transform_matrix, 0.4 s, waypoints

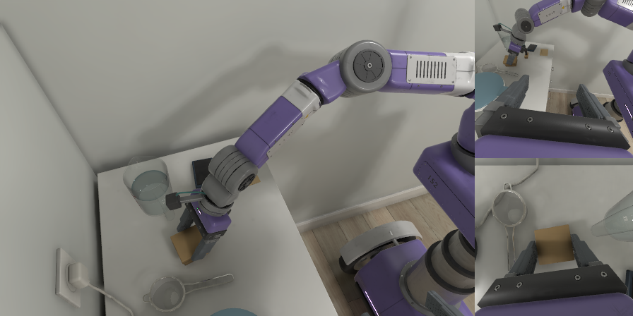R 724 -163 41, 50 7 -86, 21 -98 5, 67. L 466 134 231, 2 -90 -43, -100 1 -6, 94. Camera 696 192 736, -15 -61 -78, -95 30 -4
right matrix: 0.839 0.208 0.504 0.724 0.202 -0.977 0.067 -0.163 0.506 0.046 -0.861 0.041; gripper: 0.067
left matrix: -0.063 -0.998 0.018 0.466 -0.434 0.012 -0.901 0.134 0.899 -0.065 -0.434 0.231; gripper: 0.094

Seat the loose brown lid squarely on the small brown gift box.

right matrix: 0.865 0.209 0.457 0.724 0.181 -0.978 0.105 -0.163 0.469 -0.008 -0.883 0.033; gripper: 0.066
left matrix: -0.063 -0.998 0.018 0.466 -0.434 0.011 -0.901 0.134 0.899 -0.065 -0.434 0.231
